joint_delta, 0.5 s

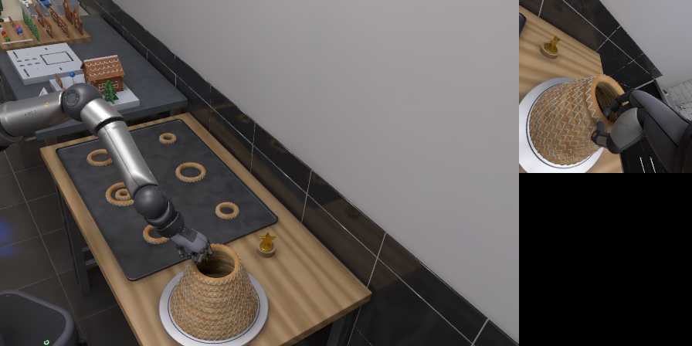R joints 145 56 -95 75 -94 39 113, 59 -742 158, 1 0 -100, 18 -98 0, 6, tips 15 25 91, 16 50 92, 6 38 53, -8 35 47. Torso joints 773. Base. Camera -652 -1095 1022, 77 23 -60, 35 -93 9

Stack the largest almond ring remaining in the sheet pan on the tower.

R496490488498493515516508t499496500i499507500m500500507r500499506 B500500500
